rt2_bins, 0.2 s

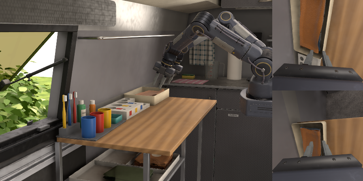R 629 -144 941, 41 1 -91, -91 -1 -41, 30. L 628 36 941, 41 0 -91, -91 -1 -41, 30. Base. Camera 20 1994 1239, 35 -92 -16, -94 -35 0

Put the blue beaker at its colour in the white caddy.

0 128 126 128 128 128 128 185 128 126 128 128 128 128 186 128 138 128
